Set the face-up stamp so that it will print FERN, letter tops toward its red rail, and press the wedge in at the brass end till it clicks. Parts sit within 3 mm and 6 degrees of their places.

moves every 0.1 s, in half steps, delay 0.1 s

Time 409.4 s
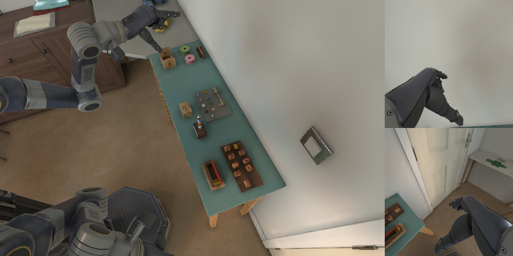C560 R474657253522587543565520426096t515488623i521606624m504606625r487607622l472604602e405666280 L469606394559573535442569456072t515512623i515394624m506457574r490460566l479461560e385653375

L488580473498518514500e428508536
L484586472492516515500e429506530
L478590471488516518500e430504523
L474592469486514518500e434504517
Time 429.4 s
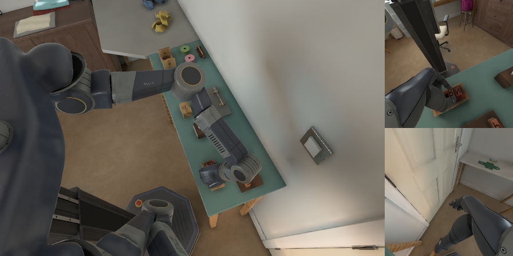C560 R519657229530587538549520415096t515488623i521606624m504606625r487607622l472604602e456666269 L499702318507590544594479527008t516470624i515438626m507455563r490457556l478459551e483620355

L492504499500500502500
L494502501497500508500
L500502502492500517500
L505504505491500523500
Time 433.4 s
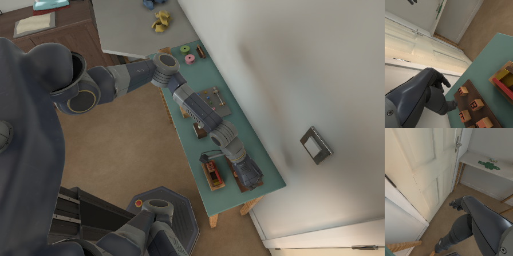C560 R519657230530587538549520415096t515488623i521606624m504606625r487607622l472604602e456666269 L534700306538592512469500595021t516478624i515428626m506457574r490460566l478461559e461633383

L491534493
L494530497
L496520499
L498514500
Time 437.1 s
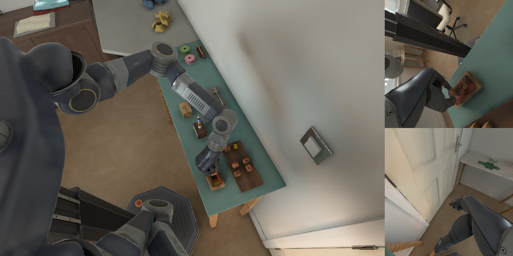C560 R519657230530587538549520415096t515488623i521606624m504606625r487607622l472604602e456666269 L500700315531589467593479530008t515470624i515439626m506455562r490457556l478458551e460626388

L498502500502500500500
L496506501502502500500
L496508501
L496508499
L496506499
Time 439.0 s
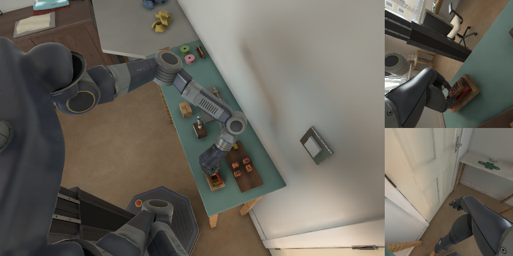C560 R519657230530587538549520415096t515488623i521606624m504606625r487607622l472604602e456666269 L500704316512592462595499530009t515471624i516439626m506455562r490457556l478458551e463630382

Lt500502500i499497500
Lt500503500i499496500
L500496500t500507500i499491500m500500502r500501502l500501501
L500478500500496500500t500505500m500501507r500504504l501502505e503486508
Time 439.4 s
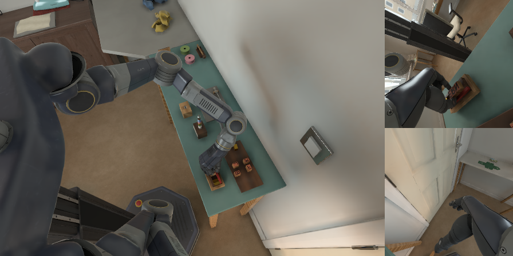C560 R519657230530587538549520415096t515488623i521606624m504606625r487607622l472604602e456666269 L500704316512592462595499530013t515474625i515436626m506455562r490457556l478458551e463631382

L502464500502490502500m500501505r500501505l500501503e498480514
L508470501506468503500m500501507r500501503l501502505e489486520
L518482502513444506500m500500505r500499504l501501504e479490525
L521492503515432510500m500500505e481494523
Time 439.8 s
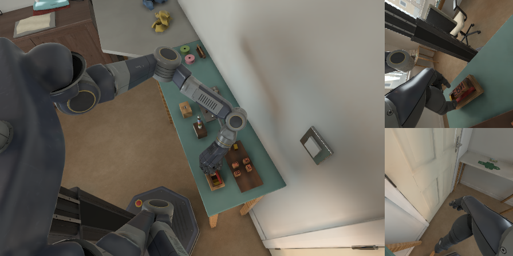C560 R519657230530587538549520415096t515488623i521606624m504606625r487607622l472604602e456666269 L502698316517593468589500546021t515479625i514428626m506457570r490459561l478460556e461627387

L523496503513432510500r500500503e482496519
L525498503512432513500m500500502r500500502l500500502e484496516
L525500505510432515500t500499500e488494514
L525500505508432515500r500501501e489492512
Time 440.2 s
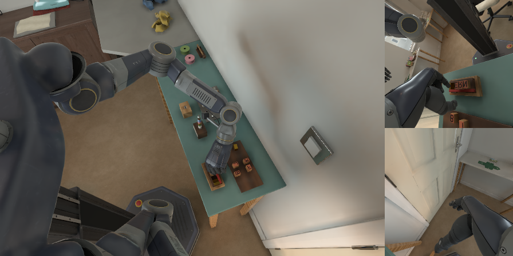C560 R519657230530587538549520415096t515488623i521606624m504606625r487607622l472604602e456666269 L507698318520597486559500581022t515479625i514428626m506457573r490459564l479461559e458626390

L527500504506432515500r500501501e493492509
L527500504502432518500e495490509
L525500505500432518500e497488508
L527500506500432516500e499488506
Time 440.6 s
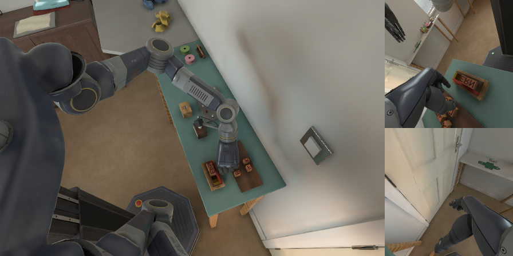C560 R519657230530587538549520415096t515488623i521606624m504606625r487607622l472604602e456666269 L513698320511599499511500599021t515478625i514428626m506457574r490460566l479461560e457624392

L527500506498432516500e499486506
L525500507494430517500e501482506
L525500509492430515500e503478506
L525500509490432515500e505474505
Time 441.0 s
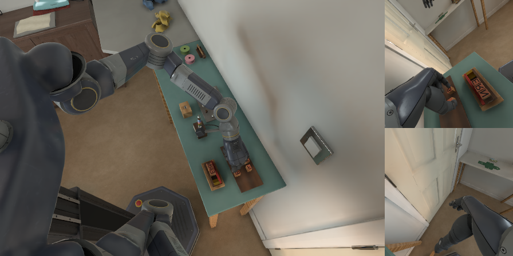C560 R519657230530587538549520415096t515488623i521606624m504606625r487607622l472604602e456666269 L518699321497600499460500592021t515478625i514428626m506457574r490460566l479461560e457620393

L525502509488432514500e512470500
L523502507487436512500
L521500507487440510500
L519500508487442508500e504490499
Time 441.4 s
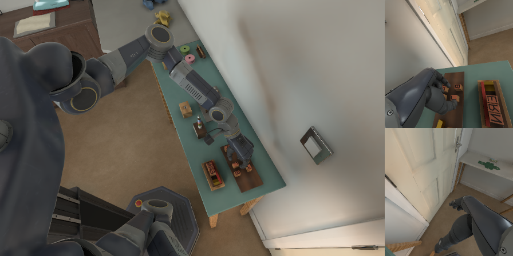C560 R519657230530587538549520415096t515488623i521606624m504606625r487607622l472604602e456666269 L525699323490598486417500556021t515478625i514428626m506457574r490460566l479461560e460611394

L517500506487444506500e477536509
L515500506487444506500e463568509
L517502510486440504500
L521502509484436500500
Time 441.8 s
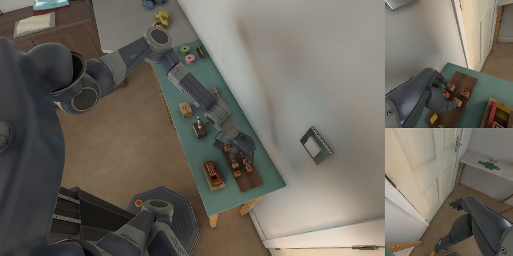C560 R519657230530587538549520415096t515488623i521606624m504606625r487607622l472604602e456666269 L528699324493596474403499523021t515478625i514428626m506457574r490460566l479461560e455619395

L519500510486440498500
L515500508488450498500
L511500505492464497500e479548477
L506500503496476499500e490528483
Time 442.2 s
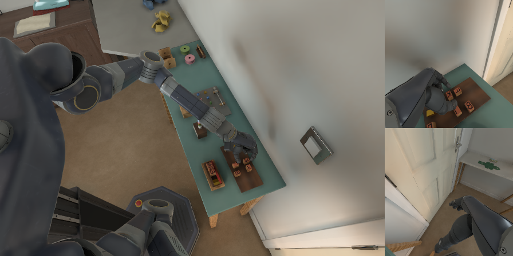C560 R519657230530587538549520415096t515488623i521606624m504606625r487607622l472604602e456666269 L533700326507593463402500479021t515478625i514428626m506457574r490460566l479461560e445639391

L502500500498488498500
hold
hold
L500500498
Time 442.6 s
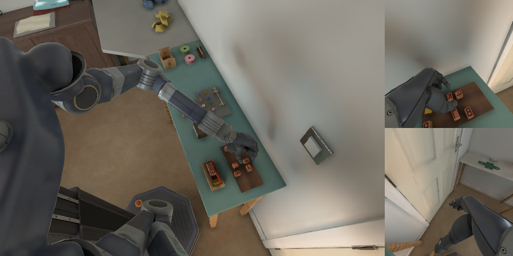C560 R519657230530587538549520415096t515488623i521606624m504606625r487607622l472604602e456666269 L534700326513592462405500468021t515478625i514428626m506457574r490460566l479461560e443643389

L503506490
L508514481
L509522477
L509526477
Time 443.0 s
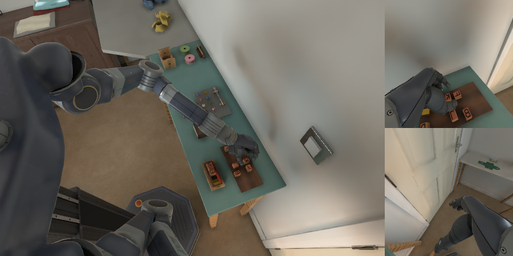C560 R519657230530587538549520415096t515488623i521606624m504606625r487607622l472604602e456666269 L535702324513592462405500469021t515478625i514428626m506457574r490460566l479461560e445644387

L504524485
L499520494e507504493
L498514500e504500497
L498508502
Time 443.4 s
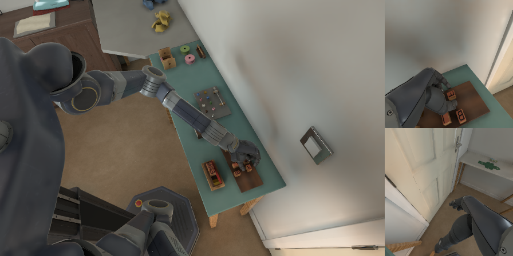C560 R519657230530587538549520415096t515488623i521606624m504606625r487607622l472604602e456666269 L537707321512592462405500469021t515478625i514428626m506457574r490460566l479461560e447646384

L498504500
hold
hold
hold
Lt500494500i500508500
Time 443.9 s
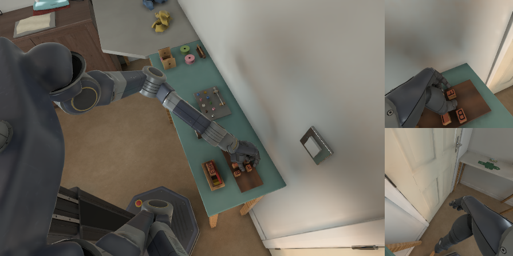C560 R519657230530587538549520415096t515488623i521606624m504606625r487607622l472604602e456666269 L537708321513592462405500469021t515478625i514428626m506457574r490460566l479461560e446647383

hold
Lt500494499i501509499
Lt500495499i501509499
Lt500496500
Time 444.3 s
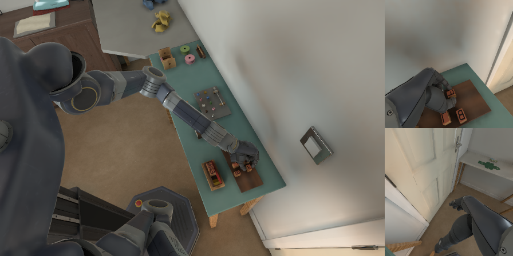C560 R519657230530587538549520415096t515488623i521606624m504606625r487607622l472604602e456666269 L537708321513592462405500469010t515472624i515437626m506457574r490460566l479461560e446647383

Li501505500
Lt500501500i500501500
Lt501495498i501507498m500500499r500500499l500500499
Lt501488496i502512495m500500497r500500497l501500497
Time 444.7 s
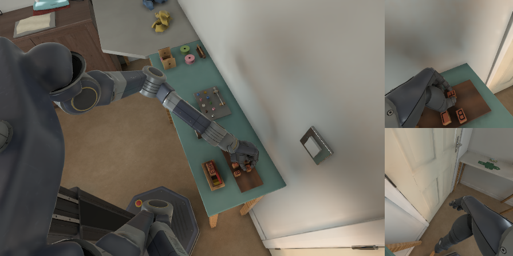C560 R519657230530587538549520415096t515488623i521606624m504606625r487607622l472604602e456666269 L537708321513592462405500469007t515471624i516441626m506457574r490460566l479461560e446647383

Lt502483495i503516494
L498488498m500500497r500500497l501499497
L498468498m500500497r500500497l501500498
L498458498500486500500m500500497l500500498
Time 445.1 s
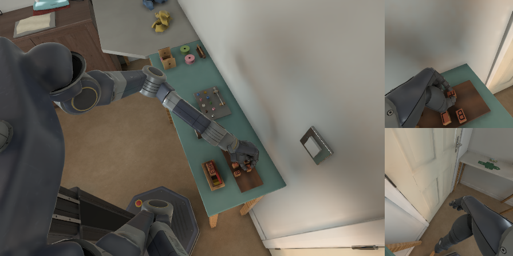C560 R519657230530587538549520415096t515488623i521606624m504606625r487607622l472604602e456666269 L537707321513592462405500469004t515469624i517443625m506457571r490460562l479460556e446646384

L495462495500462502500m500500497r500500497l500500498e503522477
L495474491500444500500e510536454
L494484489500432500500t502484495m500500497r500499497l500499498e520538437
L494494489500428500500e531530427
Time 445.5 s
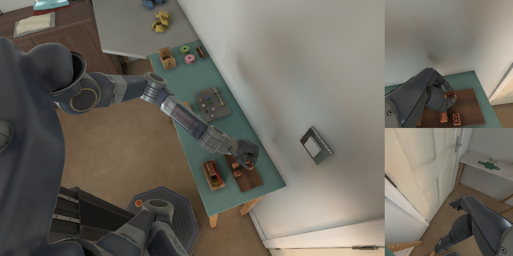C560 R519657230530587538549520415096t515488623i521606624m504606625r487607622l472604602e456666269 L537699321523592467419500441004t515469624i517443625m506457567r490460559l479460554e447650379

L494500489502426500500m500500497l500499498e542520422
L494500489502426500500e552508418
L496500488500426500500m500499498r500499499l500499498e553496416
L498502488500428500500e553488414
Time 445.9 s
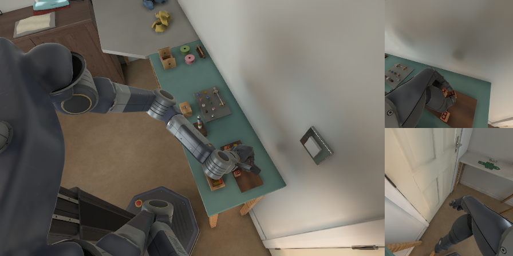C560 R519657230530587538549520415096t515488623i521606624m504606625r487607622l472604602e456666269 L537699319537592485463500407004t515469624i517443625m507456564r490459557l478459552e455655363

L496504488502428500500e551482412
L496510488502430500500m500499499r499499499e547476413
L496520488500434500500
L497528492500452500500
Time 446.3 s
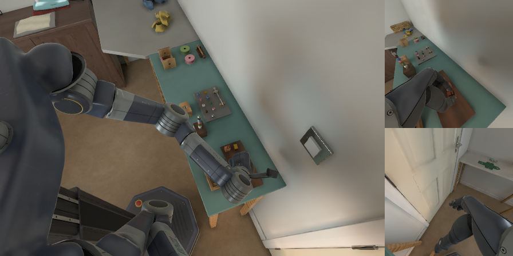C560 R519657229530587538549520415096t515488623i521606624m504606625r487607622l472604602e456666269 L537701317540592507516500401005t515469624i517443625m507455563r490458556l478458551e466651344

L496532497500478500500
L496528501
L496518503
L498508502
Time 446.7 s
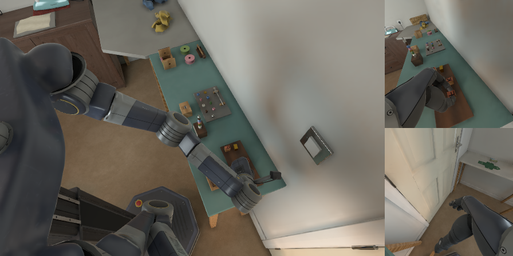C560 R519657229530587538549520415096t515488623i521606624m504606625r487607622l472604602e456666269 L536708317538592513532500405005t515469624i517443625m507455562r490458556l478458551e469649334

hold
hold
L498500500
hold
Lt502492498i501508497
